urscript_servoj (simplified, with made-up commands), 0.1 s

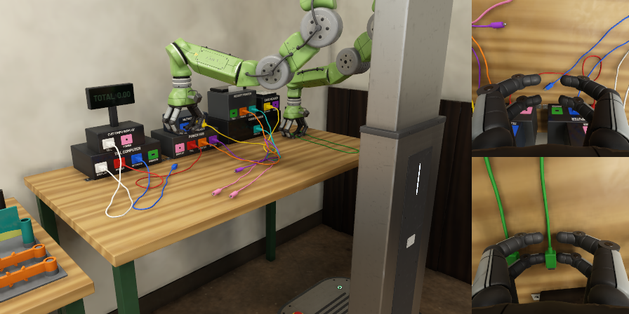R joints 3 -4 39 44 28 -94 -58, 488 -218 -4, 0 0 -100, 12 99 0, 17, tips 18 -17 129, 18 16 129, -18 16 129, -18 -16 129. L joints 29 -14 49 71 50 -134 -68, 425 385 145, 0 0 -100, -1 100 0, 27, tips 18 21 131, 18 -21 131, -18 -21 131, -18 21 131. Torso joints 842. Base. Camera -666 1097 477, 72 -62 -31, -65 -76 -2
right: servoj([0.0512, -0.0642, 0.6748, 0.7624, 0.4933, -1.6448, -1.0043])
right: rq_move(221)
right: set_thumb([0.018, -0.017, 0.129])
right: set_index([0.018, 0.016, 0.129])
right: set_middle([-0.018, 0.016, 0.129])
right: set_ring([-0.018, -0.016, 0.129])
left: servoj([0.4977, -0.2369, 0.8521, 1.2342, 0.8685, -2.3441, -1.1892])
left: rq_move(201)
left: set_thumb([0.018, 0.021, 0.131])
left: set_index([0.018, -0.021, 0.131])
left: set_middle([-0.018, -0.021, 0.131])
left: set_ring([-0.018, 0.021, 0.131])
set_torso([0.842])
set_base([0.000, 0.000, 0.0000])

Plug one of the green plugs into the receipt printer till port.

right: servoj([0.0521, -0.0598, 0.6694, 0.7592, 0.4906, -1.6385, -1.0074])
right: rq_move(213)
right: set_thumb([0.018, -0.017, 0.131])
right: set_index([0.018, 0.018, 0.131])
right: set_middle([-0.018, 0.018, 0.131])
right: set_ring([-0.018, -0.017, 0.131])
left: servoj([0.4965, -0.2355, 0.8517, 1.2328, 0.8679, -2.3440, -1.1883])
left: set_thumb([0.018, 0.022, 0.130])
left: set_middle([-0.018, -0.022, 0.131])
left: set_ring([-0.018, 0.022, 0.131])
set_base([0.000, 0.000, -0.0005])
